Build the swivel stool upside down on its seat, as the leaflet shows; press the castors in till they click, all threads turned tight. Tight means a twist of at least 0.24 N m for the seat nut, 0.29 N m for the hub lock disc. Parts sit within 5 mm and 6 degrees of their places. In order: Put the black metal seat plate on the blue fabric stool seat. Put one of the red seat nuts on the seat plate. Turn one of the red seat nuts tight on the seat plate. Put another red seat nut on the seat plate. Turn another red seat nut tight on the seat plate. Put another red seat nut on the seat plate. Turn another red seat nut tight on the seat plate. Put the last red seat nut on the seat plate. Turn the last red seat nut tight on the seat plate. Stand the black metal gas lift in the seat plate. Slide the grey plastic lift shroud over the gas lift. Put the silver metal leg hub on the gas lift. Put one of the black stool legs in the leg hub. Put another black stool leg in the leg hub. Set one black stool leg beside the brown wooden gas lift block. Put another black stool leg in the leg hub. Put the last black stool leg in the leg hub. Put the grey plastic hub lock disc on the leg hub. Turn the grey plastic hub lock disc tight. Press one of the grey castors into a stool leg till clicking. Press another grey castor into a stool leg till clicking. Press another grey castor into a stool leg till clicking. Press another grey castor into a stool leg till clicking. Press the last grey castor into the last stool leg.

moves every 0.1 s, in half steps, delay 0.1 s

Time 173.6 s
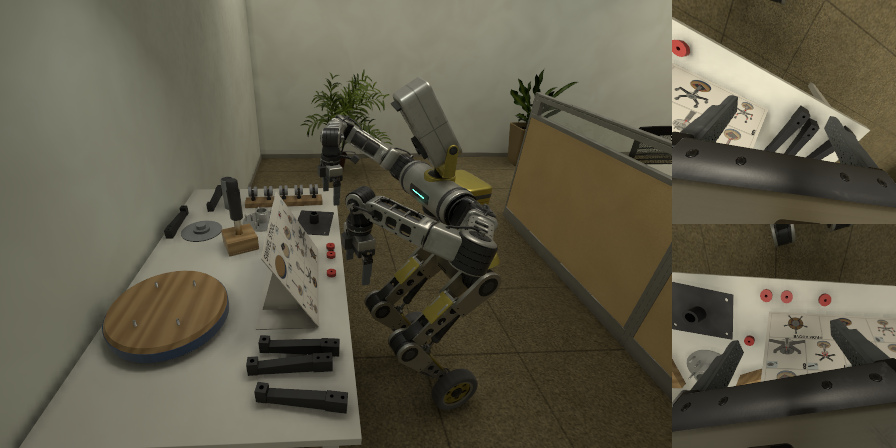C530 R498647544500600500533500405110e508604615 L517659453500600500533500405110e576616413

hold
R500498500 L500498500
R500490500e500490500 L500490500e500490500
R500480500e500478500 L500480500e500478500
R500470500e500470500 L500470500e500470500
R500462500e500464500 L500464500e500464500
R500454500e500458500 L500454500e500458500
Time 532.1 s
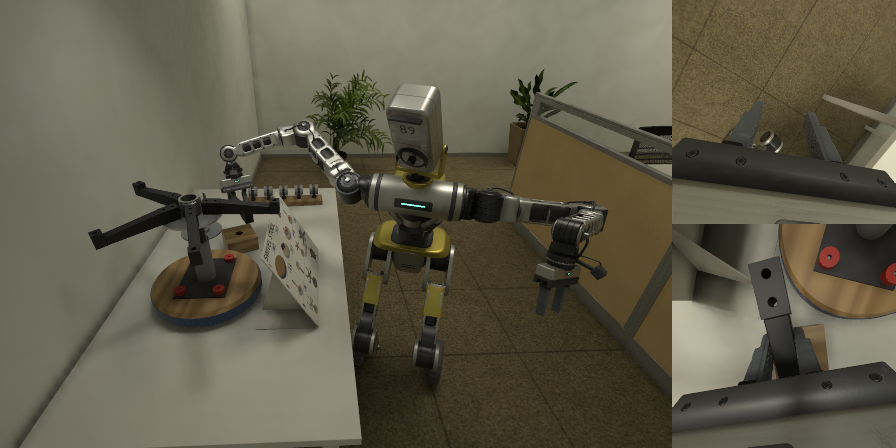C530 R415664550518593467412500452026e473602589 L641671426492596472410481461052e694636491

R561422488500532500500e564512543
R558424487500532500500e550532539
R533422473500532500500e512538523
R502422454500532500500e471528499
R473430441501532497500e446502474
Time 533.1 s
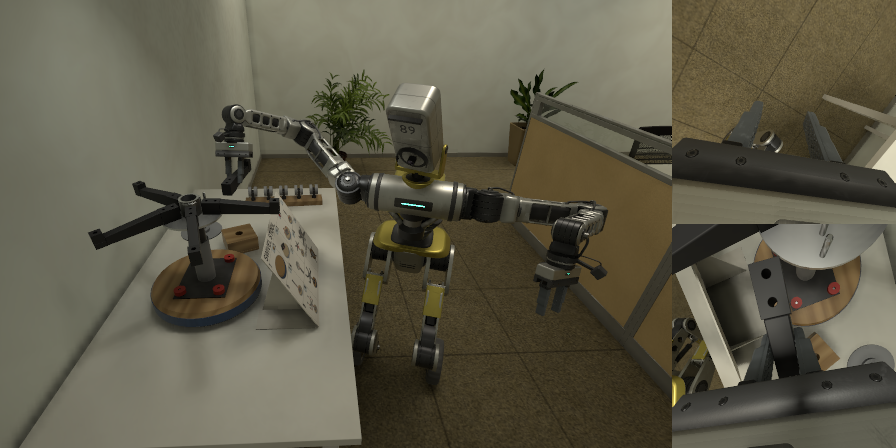C530 R416626528496594465401500511026e471601587 L641671426492596472410481461052e694636491

R465472463498518501500
R488490489
hold
hold
R486500497
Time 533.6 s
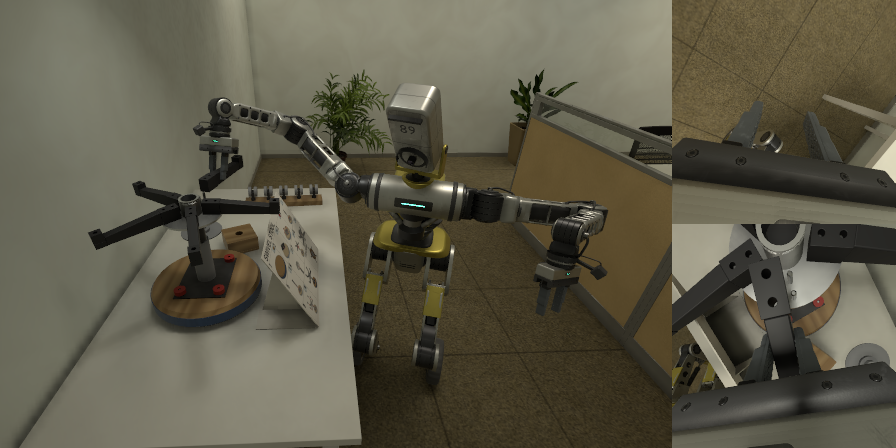C530 R407619519491593465403500525026e466596578 L641671426492596472410481461052e694636491

R471498492503500501500
R469500491
R477502493
R486508497
R494514499
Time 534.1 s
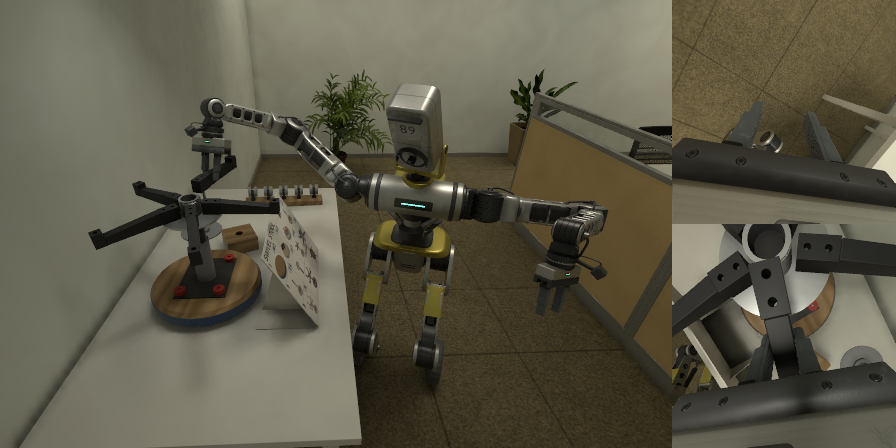C530 R402620518491594466403500525026e462595573 L641671426492596472410481461052e694636491

R500512500
R501508502
R501510502
R500512500
R500514500
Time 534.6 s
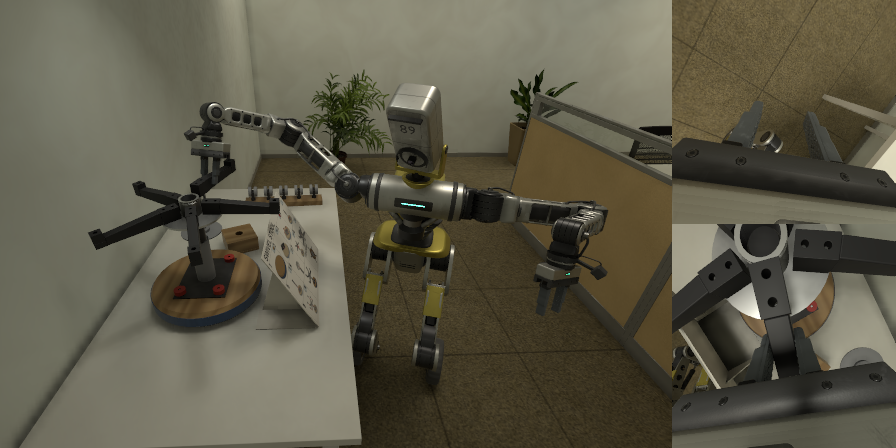C530 R401623518491594466403499525026e462597574 L641671426492596472410481461052e694636491

R500512500
R501506502
hold
hold
R500512500502500499500
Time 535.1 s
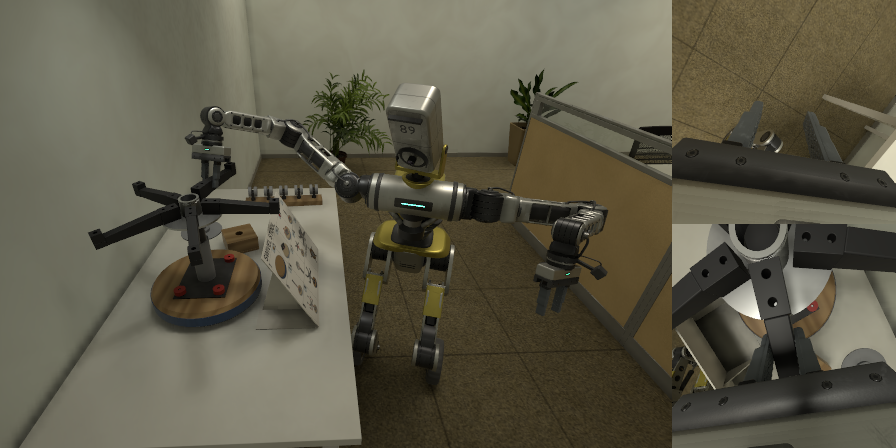C530 R401626518491594466403499525026e462598575 L641671426492596472410481461052e694636491

R500526500
R500528500502500499500
R500520500502500499500
R502512499
hold
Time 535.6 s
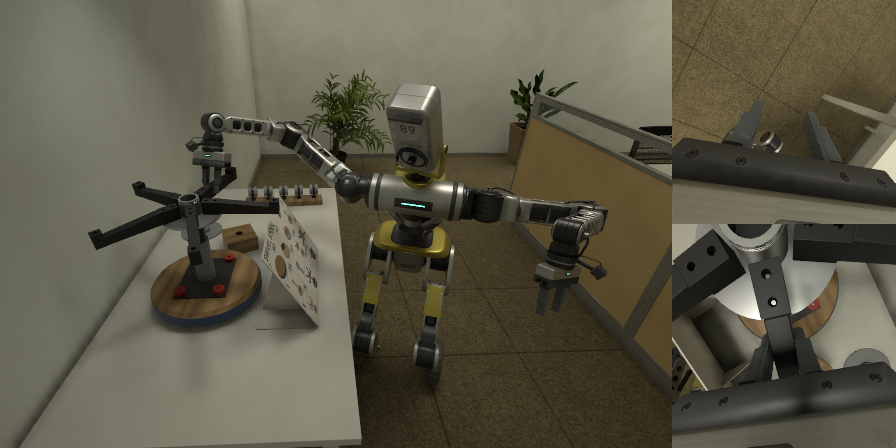C530 R401631518492594467403500525026e461600576 L641671426492596472410481461052e694636491

R500502500
hold
R500504500500500500522
hold
hold
hold
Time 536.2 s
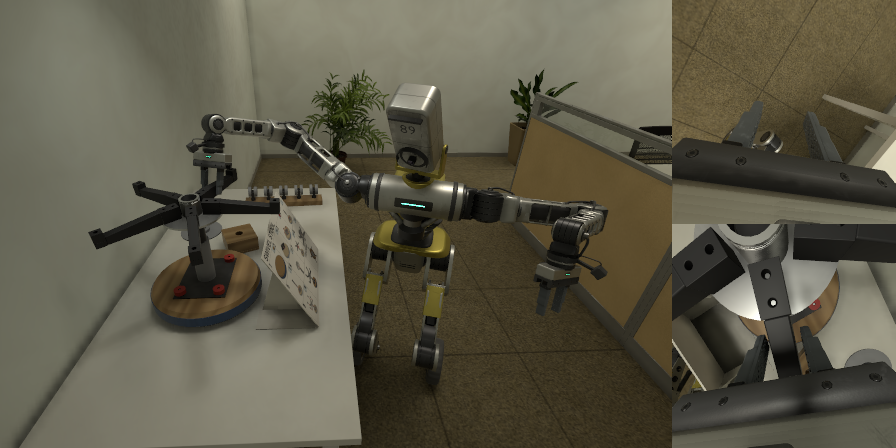C530 R401632518491594467403500525048e462600577 L641671426492596472410481461052e694636491

R500498500
hold
hold
hold
hold
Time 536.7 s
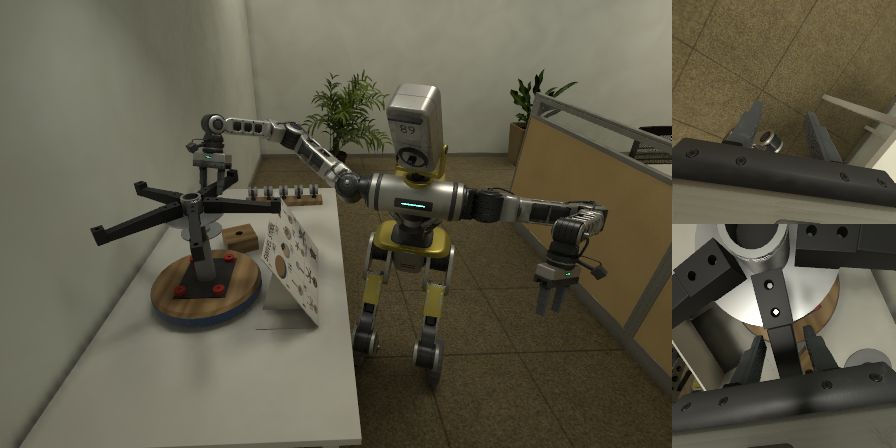C530 R401632518491594467403500525048e461600577 L641671426492596472410481461052e694636491

hold
hold
hold
R503468512502494503514
R503438524504486507500
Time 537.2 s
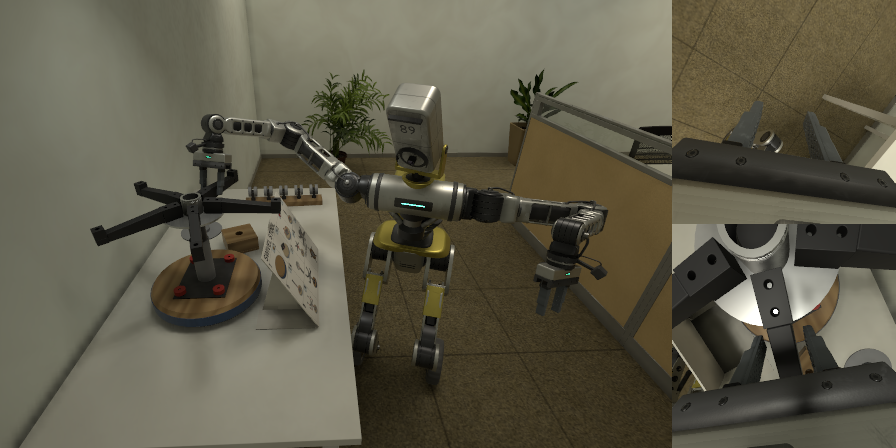C530 R401631518492594467403500524049e461600577 L641671426492596472410481461052e694636491

R501432528508470516500
R494442528512454523500e507478489
R487450532516446525500
R484456538516444525500
R479470546516444525500
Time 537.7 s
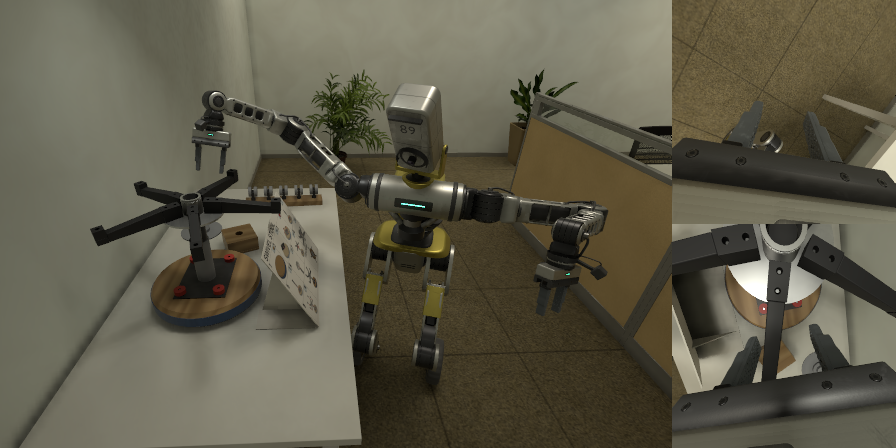C530 R399614526485595472403481486062e463595574 L641671426492596472410481461052e694636491

R476480552518444524500
R474486556519444523500
R475492558522444524500
R475496558522442524500
R475496558523444521500
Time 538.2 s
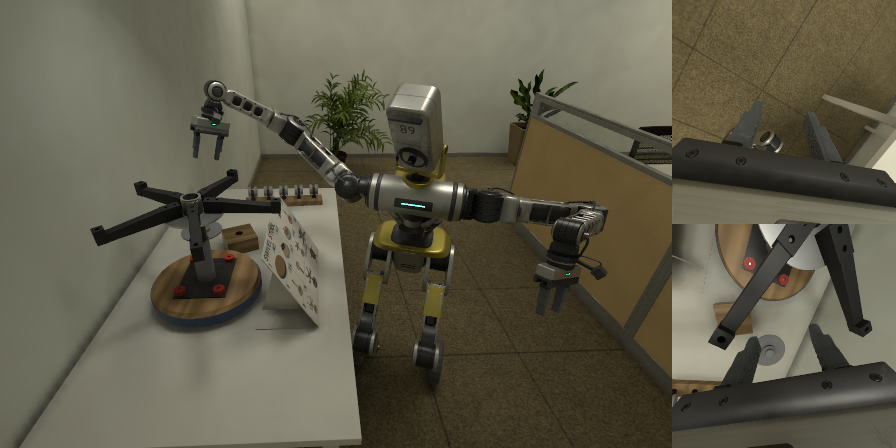C530 R393610541476595479431468436062e463596574 L641671426492596472410481461052e694636491

R473498559524444520500
R475502558526444519500
R475506558528444518500e504502507
R475510558528444518500e504504510
R475516555528446518500e504512514
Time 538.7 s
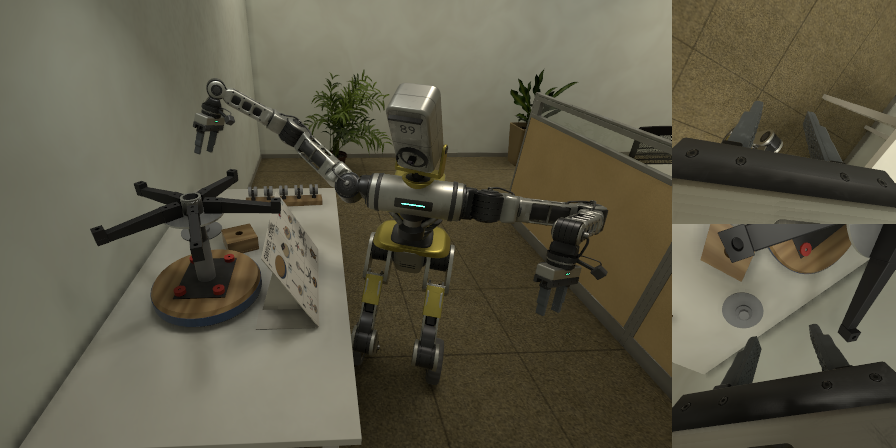C530 R386610557468594486480479404062e463597576 L641671426492596472410481461052e694636491

R476524552528446515500
R478532549530444514500
R481540542533444515500
R483546537532446513500
R485548533533448512500
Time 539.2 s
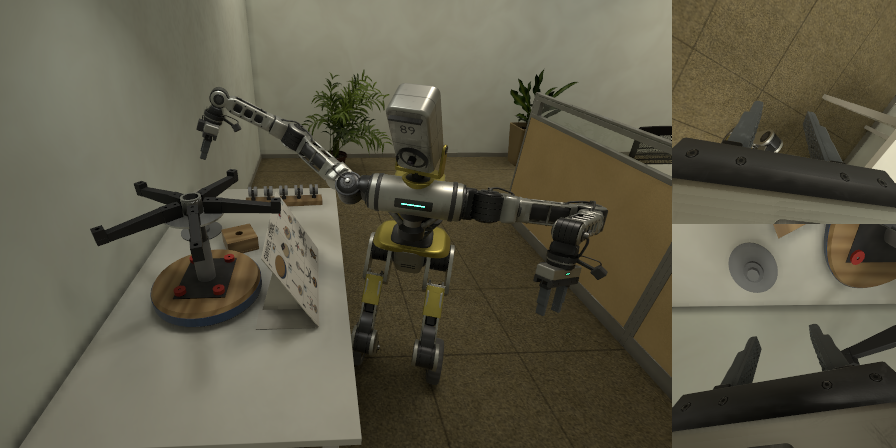C530 R380619570460591493532507406062e464603581 L641671426492596472410481461052e694636491

R489552528535448511500
R491554524534448509500
R491556520536448508500
R492558514536448508500e521524527
R494558513537448507500
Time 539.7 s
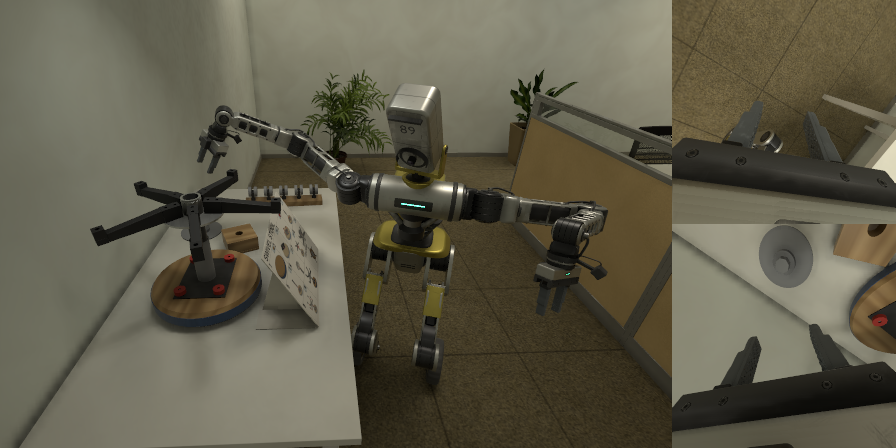C530 R376634577452588501570539440062e467613589 L641671426492596472410481461052e694636491

R496558512539450506500
R496560509538450505500
R495560508538450505500
R495558508540452504500
R497558507542454502500
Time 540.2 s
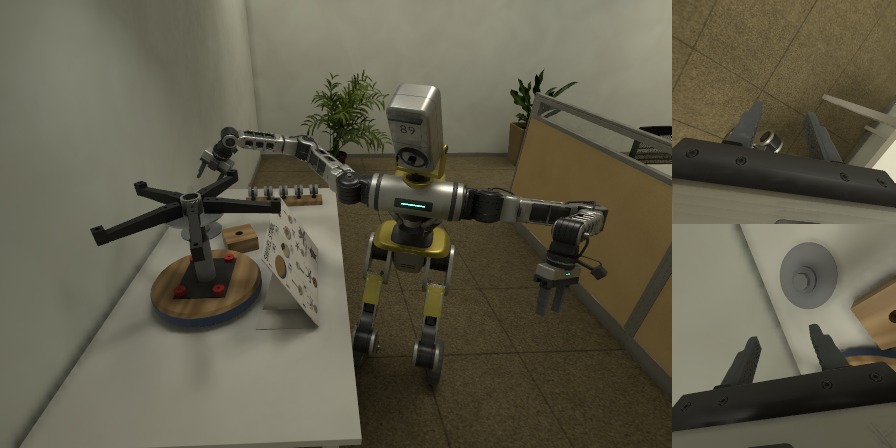C530 R375650580445583508583555496062e472619595 L641671426492596472410481461052e694636491

R497558507543454501500
R497558507542452500500
R497560507542454500500
R497560507544456499500
R497558507546456498500
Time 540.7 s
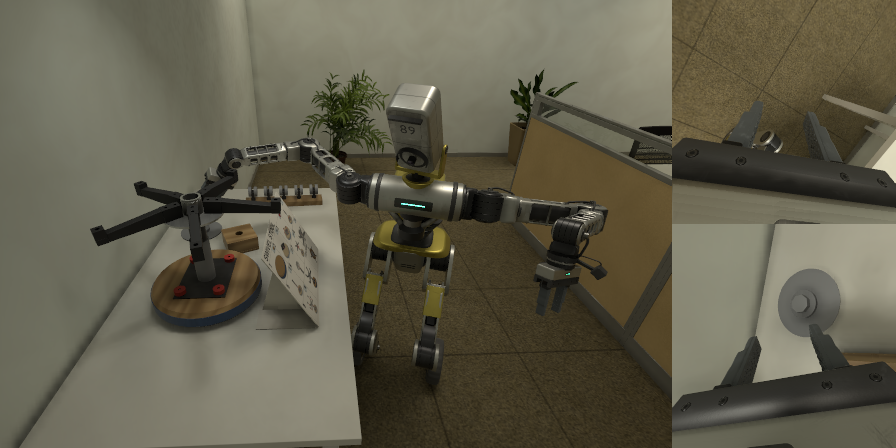C530 R374667582439578515571545553062e475622598 L641671426492596472410481461052e694636491

R497558507546456498500
R497558507546458498500
R494560506546460495500
R481560512542464495500
R471556513533472496500e467518481
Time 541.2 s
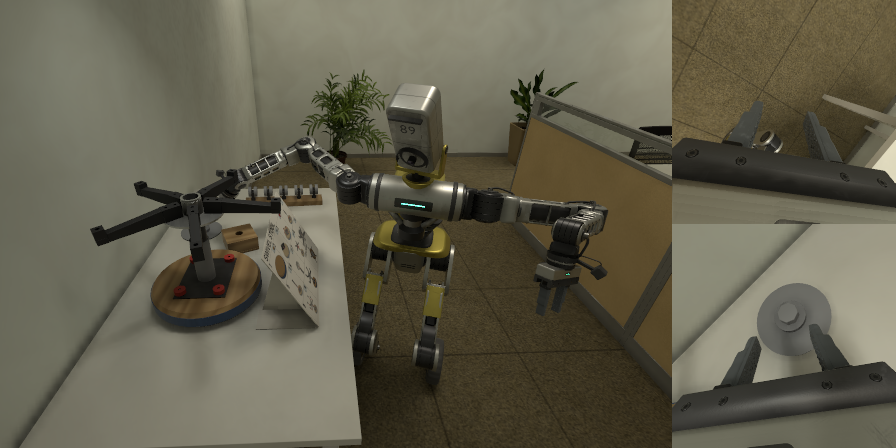C530 R372683584434572522542511590062e473621596 L641671426492596472410481461052e694636491

R479536508518486498500
R492512503504496500500
hold
hold
R476526510
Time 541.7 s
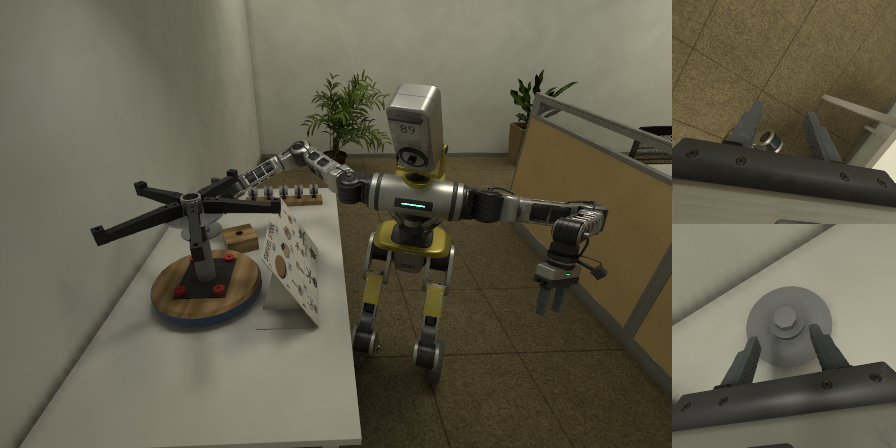C530 R369690585432570524533500594062e469623593 L641671426492596472410481461052e694636491

R452554521
R446560519
R456548516
R463538513
R470530512
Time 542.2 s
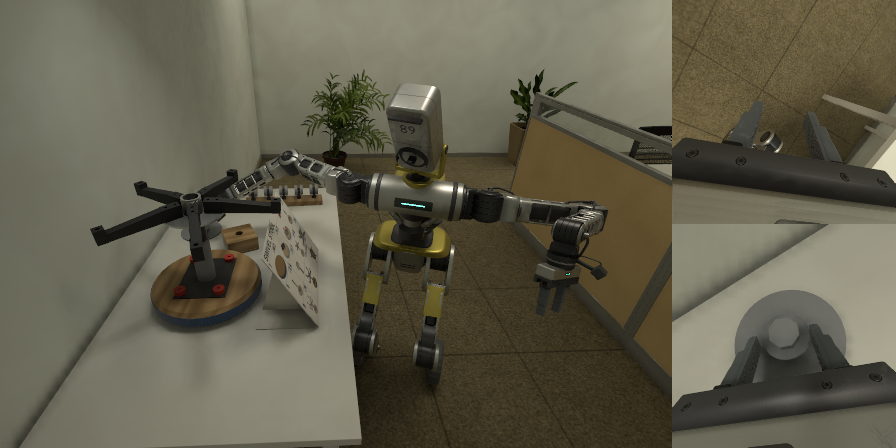C530 R358702590433570524533500594062e459630585 L641671426492596472410481461052e694636491

R481516507
hold
hold
hold
R500500500500500500460
R500500500500500500460
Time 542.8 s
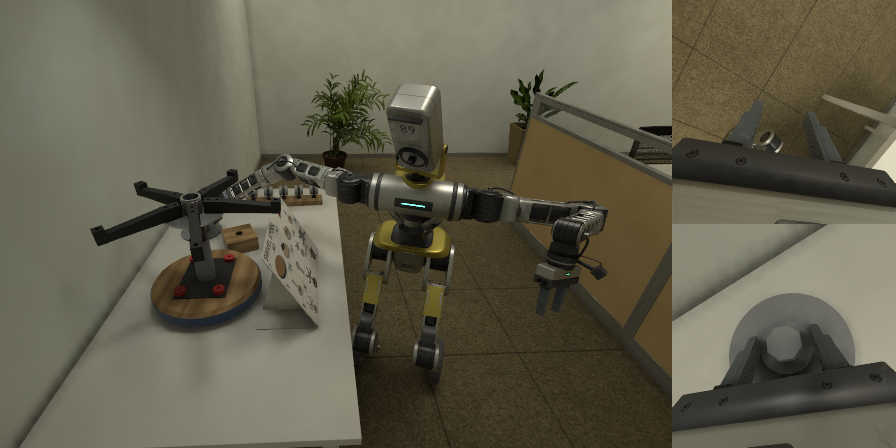C530 R354705591432570524533500594062e455633581 L641671426492596472410481461052e694636491

R500500500500500500460
R500500500500500500490
R500500500500500500490
R500500500500500500490
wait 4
R500484500
R500466500
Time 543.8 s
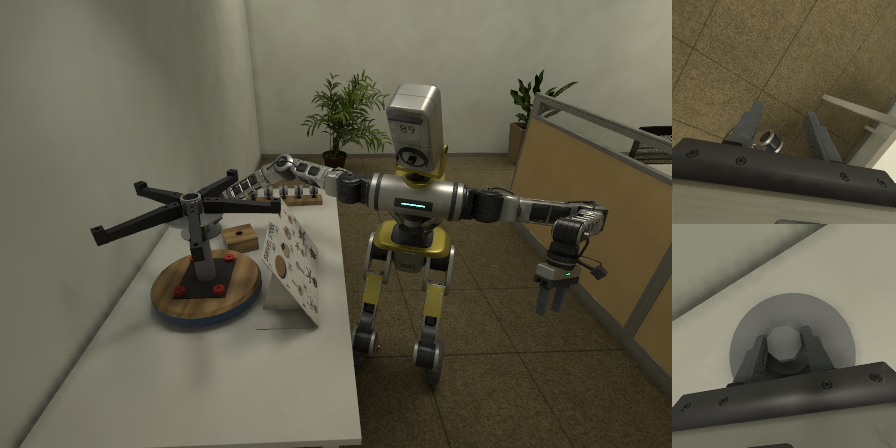C530 R354705591433570524533500594042e455633581 L641671426492596472410481461052e694636491

R501454502e513490518
R500452500e512488516
R500468500
R500488500
hold
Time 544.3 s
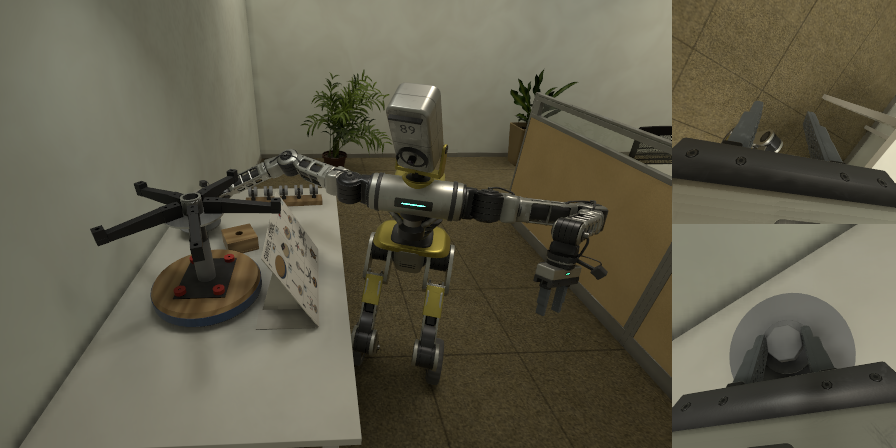C530 R354695591433570524533500594042e458630584 L641671426492596472410481461052e694636491

hold
R500498500
R500494500 L500494500
R500486500e500486500 L500486500e500486500
R500474500e500474500 L500476500e500474500
R500466500e500464500 L500468500e500464500
